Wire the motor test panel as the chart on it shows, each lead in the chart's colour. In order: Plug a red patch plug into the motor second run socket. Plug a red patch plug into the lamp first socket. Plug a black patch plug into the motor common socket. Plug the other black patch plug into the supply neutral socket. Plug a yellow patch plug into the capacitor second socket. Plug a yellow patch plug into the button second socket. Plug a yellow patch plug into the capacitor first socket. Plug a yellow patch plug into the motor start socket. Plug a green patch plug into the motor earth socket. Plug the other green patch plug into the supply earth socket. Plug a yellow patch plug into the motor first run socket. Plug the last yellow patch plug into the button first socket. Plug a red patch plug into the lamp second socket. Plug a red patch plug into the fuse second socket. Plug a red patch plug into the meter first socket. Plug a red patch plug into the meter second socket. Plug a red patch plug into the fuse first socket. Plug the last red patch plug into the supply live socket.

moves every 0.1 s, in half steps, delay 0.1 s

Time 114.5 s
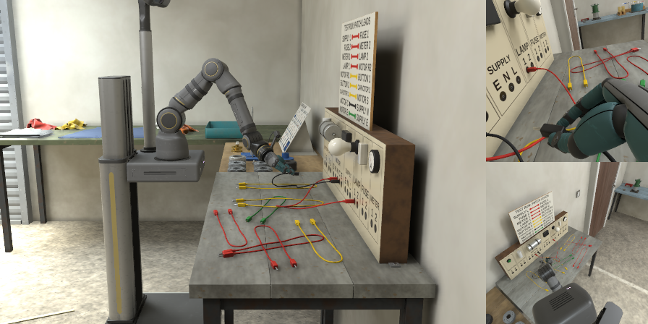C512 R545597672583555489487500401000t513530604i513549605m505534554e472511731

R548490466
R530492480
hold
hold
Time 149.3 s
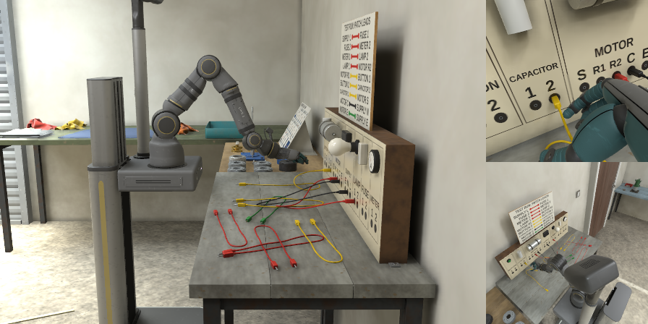C512 R553596716550554568581499441029t512511604i513568605m505537562e469507711

R457506508502406501500
R458508509502408501500
R458510509500408500500
R458510509500408500500
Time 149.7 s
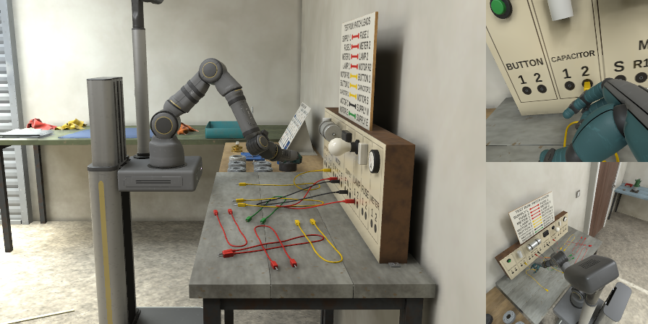C512 R545597718509553584599500489029t512511604i513568605m505537562e475513702

R457510510500408500500
R458510513500408500500
R456510515500408503500
R455510516500408503500
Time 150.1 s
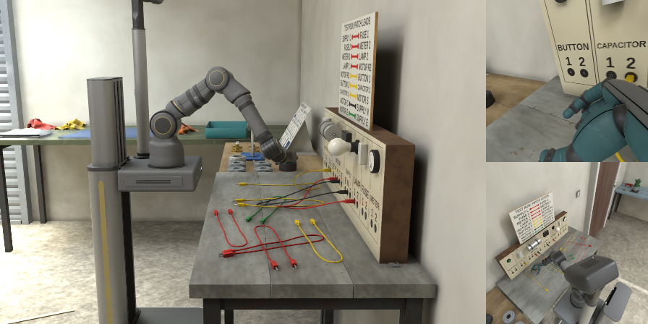C512 R538598720471554579594499535029t512511604i513568605m505537562e481521699

R455510516500410503500
R454512518500410500500
R452514521500410500500
R449516522500410500500
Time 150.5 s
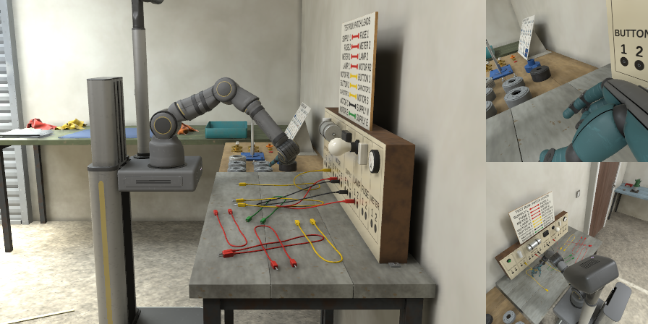C512 R531600722441553561572500570029t512511604i513568605m505537562e486529700

R443518522500410500500
R439524524500410500500
R432534524500414500500
R428546523500420503500
